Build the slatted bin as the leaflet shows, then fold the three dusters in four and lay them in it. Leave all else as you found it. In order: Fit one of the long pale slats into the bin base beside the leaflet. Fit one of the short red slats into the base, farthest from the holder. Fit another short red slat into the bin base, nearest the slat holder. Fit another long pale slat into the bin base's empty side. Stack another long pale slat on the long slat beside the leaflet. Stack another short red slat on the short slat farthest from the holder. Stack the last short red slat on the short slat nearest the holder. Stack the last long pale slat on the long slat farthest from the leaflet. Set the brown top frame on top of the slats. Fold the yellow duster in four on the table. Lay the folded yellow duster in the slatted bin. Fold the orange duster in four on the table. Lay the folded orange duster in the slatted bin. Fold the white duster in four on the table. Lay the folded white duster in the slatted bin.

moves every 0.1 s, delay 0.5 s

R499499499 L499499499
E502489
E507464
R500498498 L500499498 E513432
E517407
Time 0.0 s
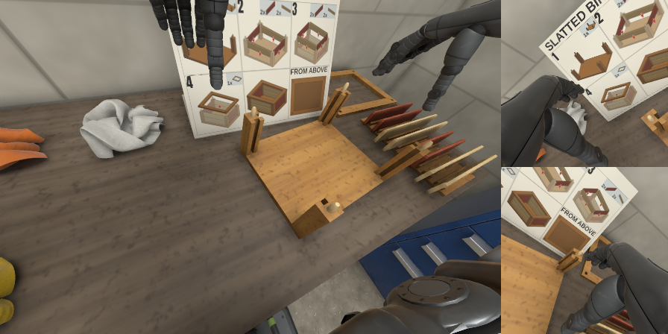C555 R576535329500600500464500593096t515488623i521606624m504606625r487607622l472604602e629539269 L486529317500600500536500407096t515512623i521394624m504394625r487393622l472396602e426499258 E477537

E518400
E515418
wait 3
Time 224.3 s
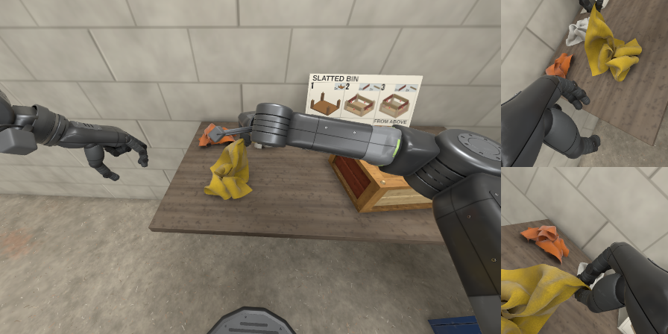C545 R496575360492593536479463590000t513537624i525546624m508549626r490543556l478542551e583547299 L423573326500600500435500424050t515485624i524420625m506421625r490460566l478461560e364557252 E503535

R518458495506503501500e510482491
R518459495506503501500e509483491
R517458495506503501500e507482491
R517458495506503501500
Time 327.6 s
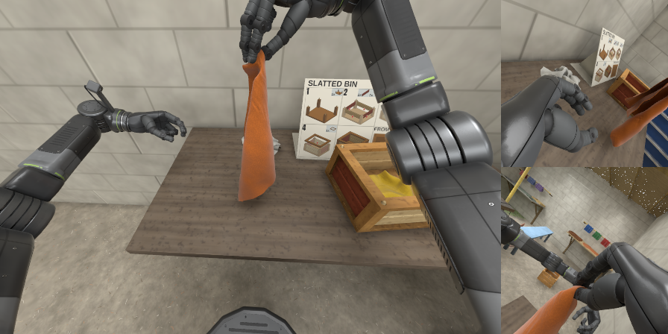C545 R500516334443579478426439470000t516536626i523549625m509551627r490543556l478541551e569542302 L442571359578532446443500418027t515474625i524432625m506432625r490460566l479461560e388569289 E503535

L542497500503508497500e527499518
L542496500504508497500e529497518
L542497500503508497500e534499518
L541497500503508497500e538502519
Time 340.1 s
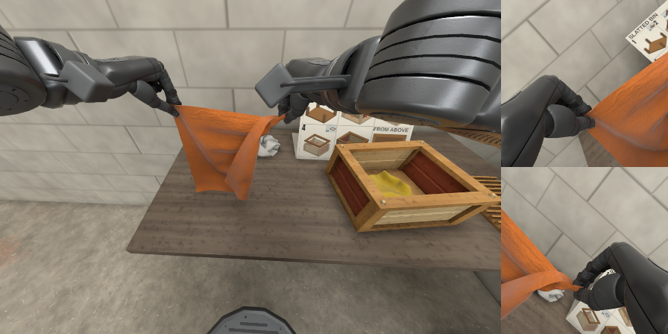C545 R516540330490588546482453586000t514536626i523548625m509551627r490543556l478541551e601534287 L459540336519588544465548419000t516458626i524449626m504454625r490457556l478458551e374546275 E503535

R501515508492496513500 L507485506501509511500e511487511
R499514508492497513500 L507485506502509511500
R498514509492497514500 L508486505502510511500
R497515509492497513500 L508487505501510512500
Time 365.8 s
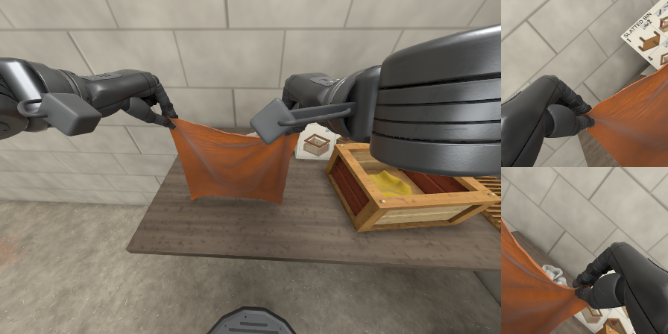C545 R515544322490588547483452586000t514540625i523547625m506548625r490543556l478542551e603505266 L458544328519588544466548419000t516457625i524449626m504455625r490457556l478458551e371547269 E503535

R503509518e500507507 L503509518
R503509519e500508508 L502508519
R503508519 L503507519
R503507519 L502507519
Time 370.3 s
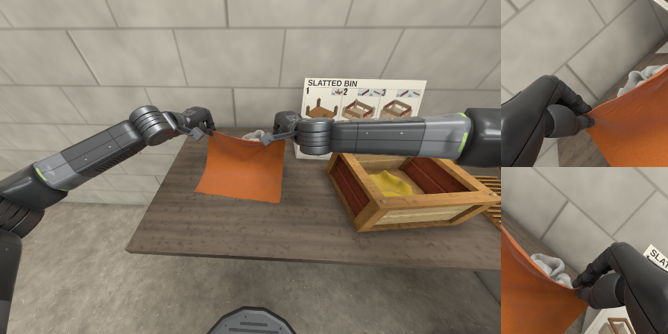C545 R521584373491588547485452586000t514540625i523547625m506548625r490543556l478542551e595533290 L463584379519588543465548419000t516457625i524449626m504455625r490457556l478458551e386566288 E503535

R498509481503501499500 L498510484503502499500
R497505479504501500500e502506500 L497506480504501499500
R497504478503501500500 L498505479503501499500
R498504479503501499500 L498504479503500500500
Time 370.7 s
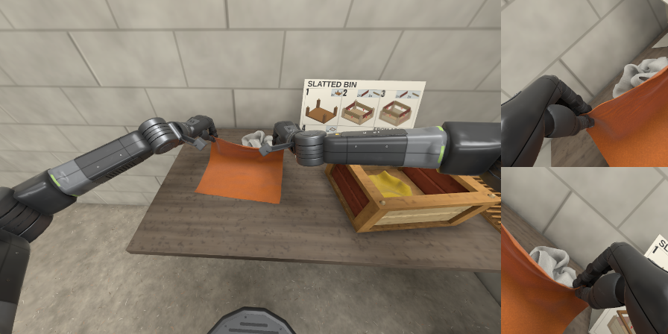C545 R521593373492587548486451586000t514540625i523547625m506548625r490543556l478542551e595539292 L464592381520588544463548420000t516457625i524449626m504455625r490457556l478458551e387570287 E503535

R498504479503500499500 L498503480504500500500
R498505479504500499500 L497504479504500500500e489504485
R497505478504500500500 L497505479504501499500
R497507479504501500500e497507503 L497506480503501499500
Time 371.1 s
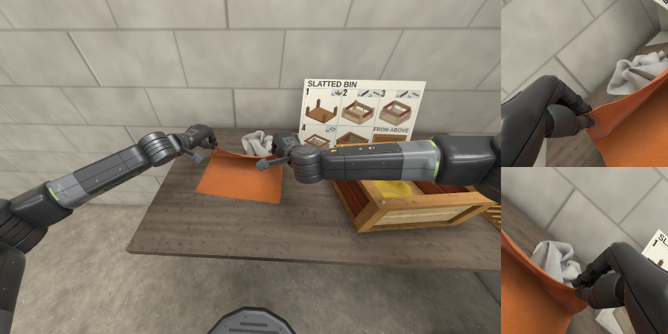C545 R520596367493586551487449585000t514540625i523547625m506548625r490543556l478542551e596541292 L463596376522586547462551423000t516457625i524449626m504455625r490457556l478458551e384573283 E503535

R497508480504501499500 L498508481503501499500
R496509480504501499500 L498508481504500499500
R497509480503500499500 L497509481504500500500
R497509480503500500500 L497509481504501500500
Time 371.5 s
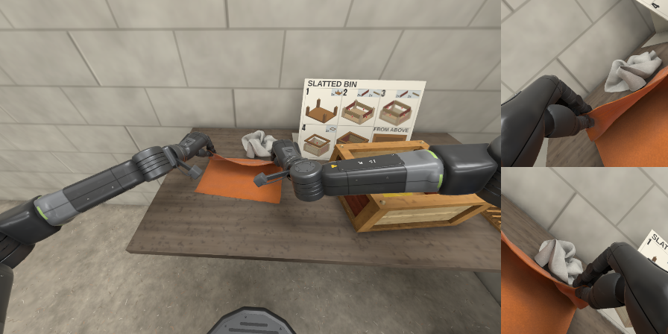C545 R519598358495583556487444582000t514540625i523547625m506548625r490543556l478542551e597545292 L462598368522583551462556426000t516457625i524449626m504455625r490457556l478458551e378576276 E503535

R498510481504501499500e494512504 L498509482504501499500
R497511481504501499500e492512505 L498511482504501499500
R497510482503501499500e491511505 L498511483503501499500
R498509485502501500500e493510504 L498509486502501500500
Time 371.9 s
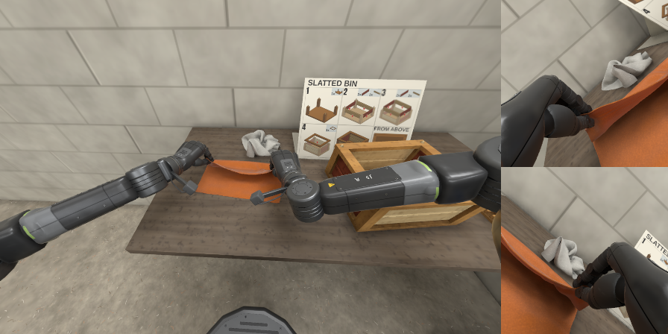C545 R518601350496580560487440579000t514540625i523547625m506548625r490543556l478542551e596548293 L460601360523580555463560429000t516457625i524449626m504455625r490457556l478458551e375579269 E503535

R498506489 L499506489502500500500
R499503493501500500500
L500500497
hold
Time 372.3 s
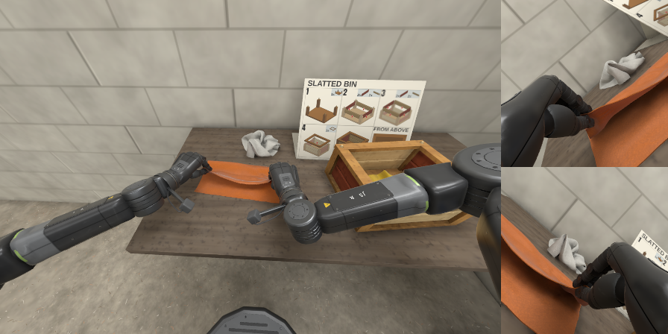C545 R516606343497577564487436576000t514540625i523547625m506548625r490543556l478542551e593553295 L459606354525577559462564433000t516457625i524449626m504455625r490457556l478458551e373583263 E503535

hold
hold
R501500498 L501500498
R501501497 L500501496
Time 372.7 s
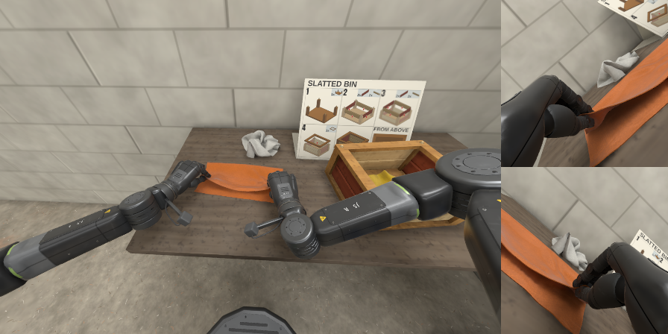C545 R515608340498576565487435575000t514540625i523547625m506548625r490543556l478542551e592555296 L459608350525576561462565434000t516457625i524449626m504455625r490457556l478458551e372584260 E503535

R500502494 L500502494
R500502493 L499502492500501500500
R500502492 L499503491
R500503492 L499502491
R500502493 L500502493
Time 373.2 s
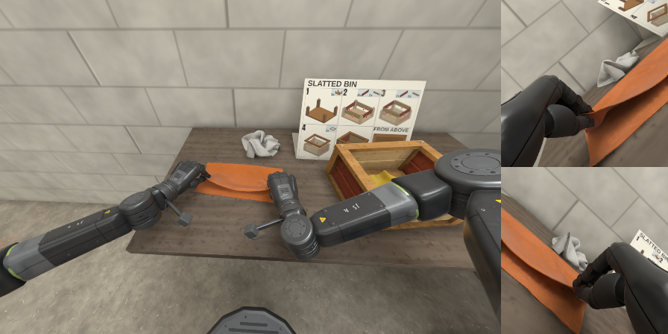C545 R516609339498576565487435575000t514540625i523547625m506548625r490543556l478542551e592556296 L458609350525576560462565434000t516457625i524449626m504455625r490457556l478458551e372584260 E503535

R500501495 L500501495
R500500497
hold
hold
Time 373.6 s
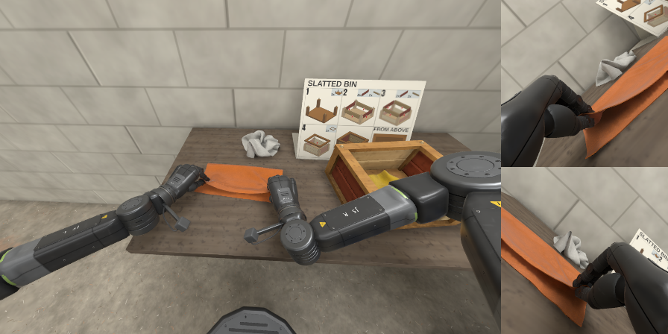C545 R515610337498576565487435575000t514540625i523547625m506548625r490543556l478542551e591557296 L458610347526576560462565434000t516457625i524449626m504455625r490457556l478458551e371584257 E503535

hold
R501498499t503520492i498493497m499493496l500499501 L501498498t501480492i497512495m501506496
R501498498t502507496i500506501m500503498r500500503l501498502 Lt500494497i499501499m502496499r500501502l501502502
R501497498t501493499i501514501m501515500r500496506l501499505 L501497497t499510499i500489500m501483501r500502507l500501504
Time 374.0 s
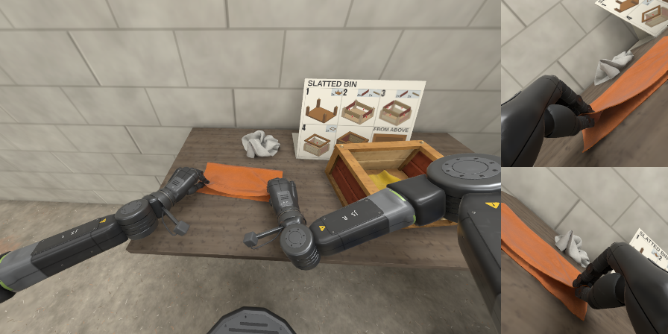C545 R515611335498576565487435575000t514540625i523547625m506548625r490543556l478542551e591558296 L458611346526576560462565435000t516457625i524449626m504455625r490457556l478458551e371584256 E503535

R501498497t501488500i500518502m501517501r500497508l501499505 Lt498516499i499486500m501481500r500502505l500502505
R501498498t501485501i500516499m501516501l500499503 L500497498t497519500i499484500m501481501r500501503
R501498497t500492501i500509499m500507501r500500504l500500502 L500498498t499511500i499493499m501492500r500500502l500500502
Ri500503499m500502500l500500502 L501497497t500503500r500500502l501500502
R501497497e498496501 L501498496m500501500r500500502
R502497494 L499497494i500501500r500500502l500500502
